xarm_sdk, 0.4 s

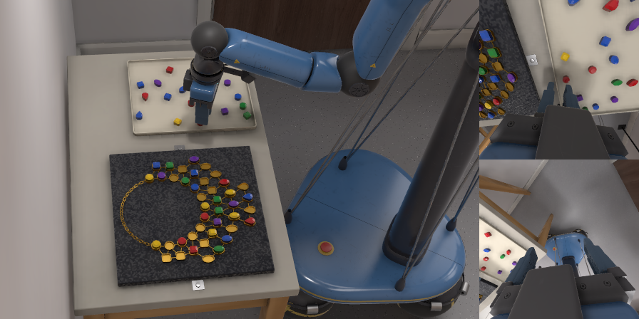R 532 11 141, 0 0 -100, 0 -100 0, 94. L 406 372 56, 0 1 -100, 25 -97 -1, 21. Base. Camera -69 1438 1387, 21 -58 -79, -90 -44 9
right.set_servo_cartesian([531.8, 11.2, 141.2, 180.0, 0.0, 0.0])
right.set_gripper_position(850)
left.set_servo_cartesian([406.1, 372.0, 55.9, -179.5, 0.0, 14.4])
left.set_gripper_position(192)
base.move(0.0, 0.0, 0.0)

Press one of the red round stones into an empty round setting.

right.set_servo_cartesian([531.9, 11.2, 141.0, 180.0, 0.0, 0.0])
left.set_servo_cartesian([456.4, 324.6, 43.2, -179.9, 0.2, 7.3])
